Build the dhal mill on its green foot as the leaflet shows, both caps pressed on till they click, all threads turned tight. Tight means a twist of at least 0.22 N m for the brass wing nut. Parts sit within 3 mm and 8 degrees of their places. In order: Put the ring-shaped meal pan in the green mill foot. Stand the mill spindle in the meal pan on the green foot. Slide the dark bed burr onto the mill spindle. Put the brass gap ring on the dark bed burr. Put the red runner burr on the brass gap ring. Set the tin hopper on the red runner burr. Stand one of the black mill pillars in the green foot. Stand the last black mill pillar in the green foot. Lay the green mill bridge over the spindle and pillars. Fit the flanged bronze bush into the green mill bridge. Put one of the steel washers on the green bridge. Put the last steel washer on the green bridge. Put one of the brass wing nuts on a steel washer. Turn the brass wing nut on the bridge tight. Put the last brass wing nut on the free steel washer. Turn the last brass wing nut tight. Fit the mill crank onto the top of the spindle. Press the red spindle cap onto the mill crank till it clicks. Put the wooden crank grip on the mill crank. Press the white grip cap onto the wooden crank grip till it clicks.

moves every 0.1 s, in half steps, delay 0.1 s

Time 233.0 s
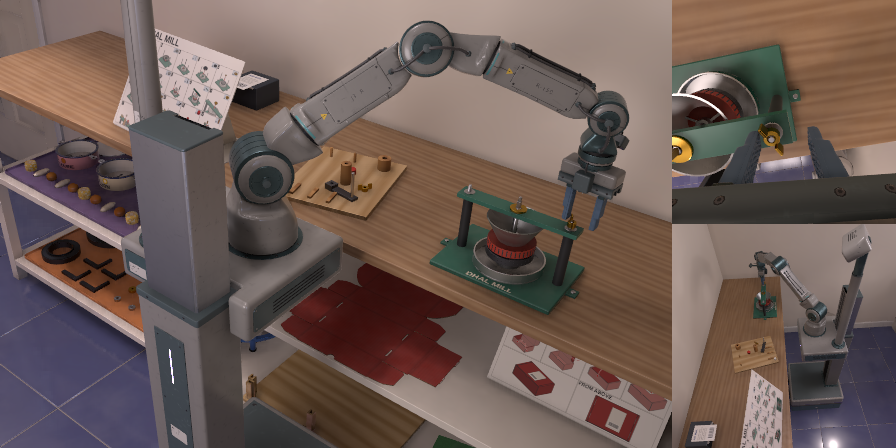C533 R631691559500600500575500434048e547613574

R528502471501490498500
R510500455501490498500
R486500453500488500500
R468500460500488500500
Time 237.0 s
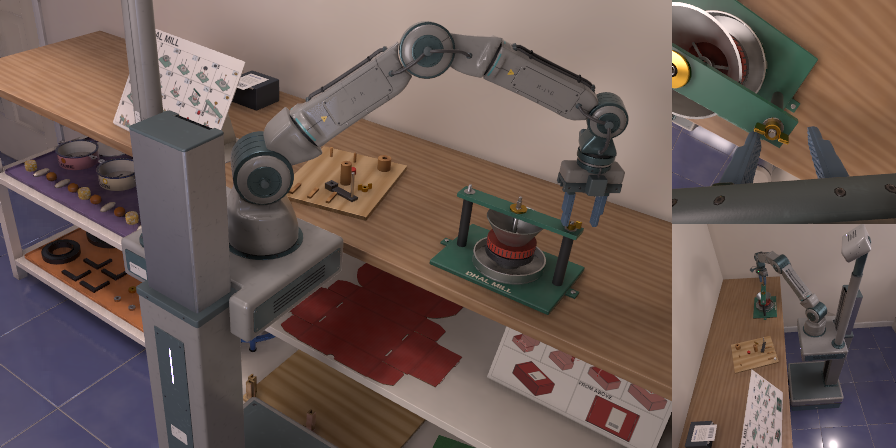C533 R630692560500600500600500504048e546610571

R503500512
R491498495
R480500487
R479504478
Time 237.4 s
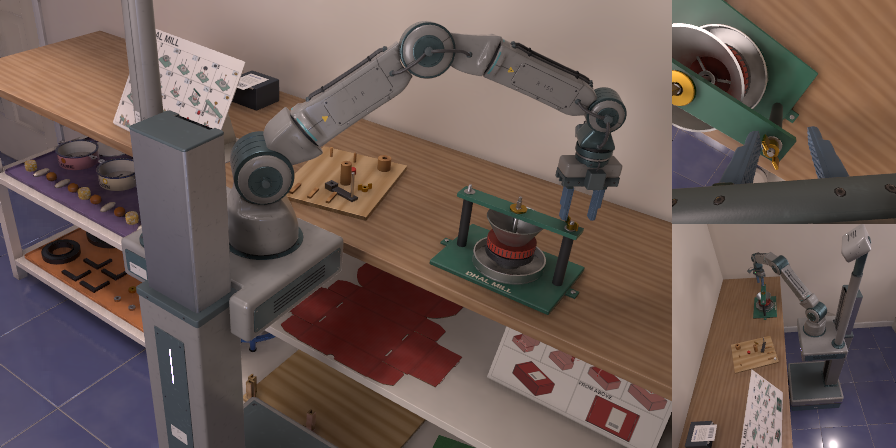C533 R630692564500600499600500507048e546610573

R486506476
R494506482
hold
hold
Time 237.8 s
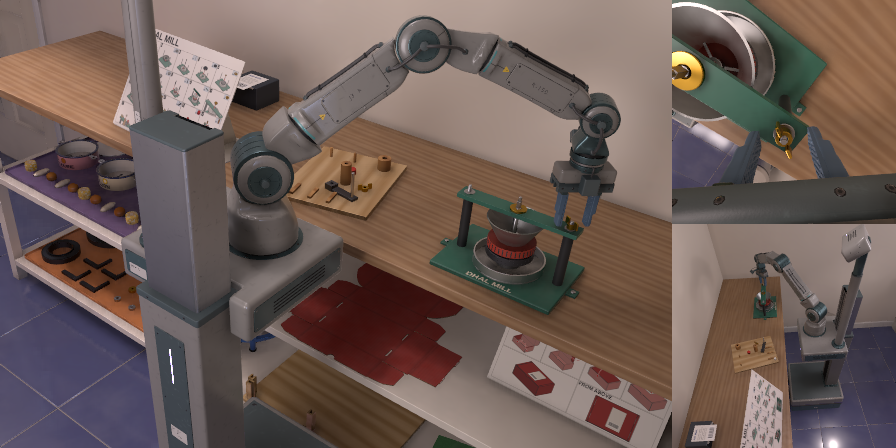C533 R627693560500600499600500507048e544608571

R500500500
R500500500500500500473
R500500500
hold
